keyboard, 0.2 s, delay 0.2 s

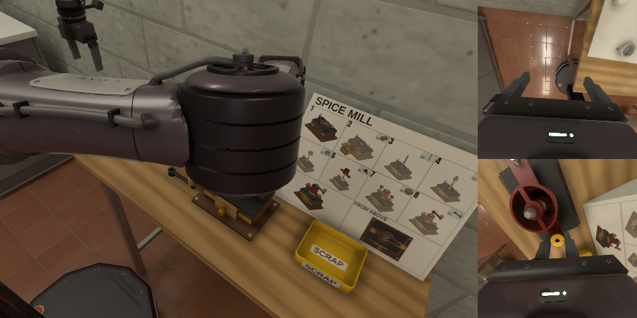R 90 507 442, 0 100 0, 84 0 54, 26. L -451 412 851, 0 100 0, 80 0 -59, 110. Base. Camera 625, 5 69 72, 100 -7 0

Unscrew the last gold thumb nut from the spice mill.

R> q8 z15
